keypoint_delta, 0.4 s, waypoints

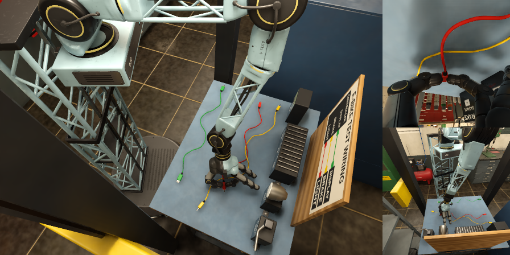R 89 1002 289, 8 91 -40, 100 -7 5, 6, tips 0 -19 157, 30 127 155, 0 10 159, -30 125 156. Base. Camera 1038, -5 86 50, 100 5 0

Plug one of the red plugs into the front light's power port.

R511495484549502513531503531t500516491i500501499m500475483r500502499 B500500500
